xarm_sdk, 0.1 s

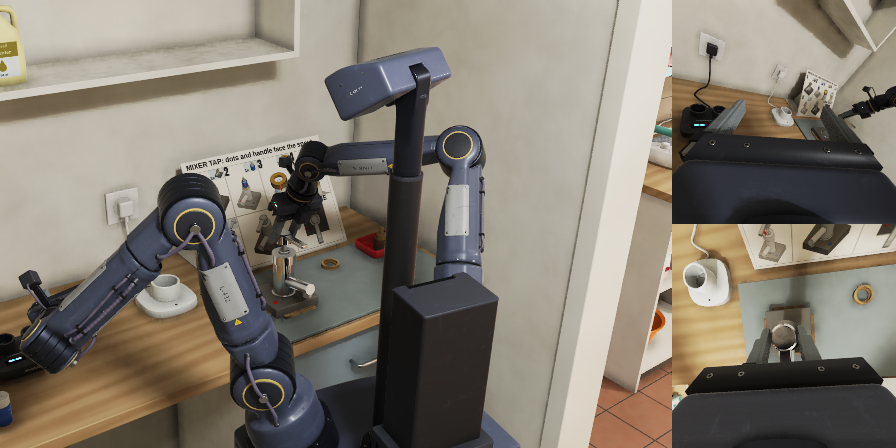R 538 -51 1004, 38 12 -92, 17 -98 -6, 37. L 335 448 1091, 93 -36 -7, -31 -86 40, 110. Base. Camera -1034 662 1843, 80 -43 -42, -46 -89 4
right.set_servo_cartesian([538.1, -50.8, 1004.3, -176.4, -23.5, 8.6])
right.set_gripper_position(287)
left.set_servo_cartesian([334.8, 447.9, 1090.6, 100.1, -66.1, 59.4])
left.set_gripper_position(850)
base.move(0.0, 0.0, 0.0)

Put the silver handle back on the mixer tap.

right.set_servo_cartesian([535.7, -48.5, 1002.5, -176.2, -23.3, 8.6])
right.set_gripper_position(0)
left.set_servo_cartesian([334.9, 448.0, 1090.5, 100.0, -66.1, 59.5])
base.move(0.0, -0.1, 0.0)
